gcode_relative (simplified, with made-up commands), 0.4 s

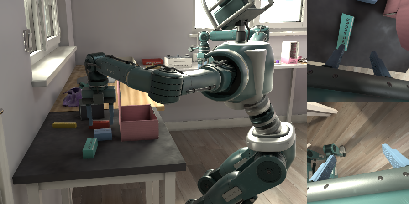R 314 -475 143, 0 0 -100, 0 -100 0, 110. L 413 423 120, 2 -6 -100, -87 -50 1, 60. Base. Camera -205 1312 480, 41 -87 -26, -91 -42 -1

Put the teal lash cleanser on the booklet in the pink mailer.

T2 G91 G1 X38.6 Y7.4 Z-13.7 A2.4 B1.6 C-2.0 S60.4
